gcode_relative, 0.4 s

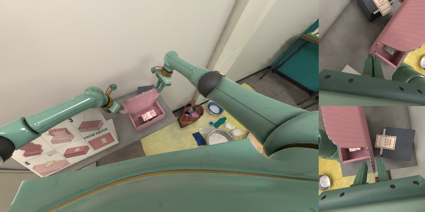R 550 -75 990, -13 38 -92, 94 34 1, 24. L 449 167 982, 27 -29 -92, -73 -68 0, 2. Base. Head -10 58. Camera 81 7 1531, 53 -10 -84, -17 -98 1

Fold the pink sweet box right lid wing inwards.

T1 G91 G1 X-1.2 Y1.9 Z-4.3
T2 G91 G1 X0.0 Y0.0 Z0.0 A0.0 B0.0 C0.0 S0.0
